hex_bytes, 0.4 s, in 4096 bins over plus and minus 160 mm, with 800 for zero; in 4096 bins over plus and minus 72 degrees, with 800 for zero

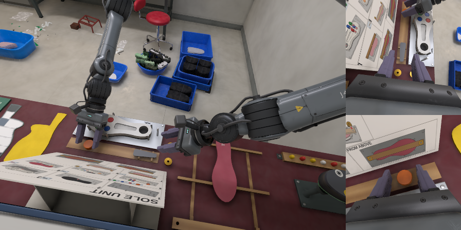R -261 610 287, -20 67 -72, -96 0 27, 57. L 25 479 239, -68 72 14, 20 0 98, 40. Base. Camera 646, 8 81 58, 99 -10 0

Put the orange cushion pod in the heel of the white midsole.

7EF7F98107FD80F7FDD2E800800800800800800929800800800
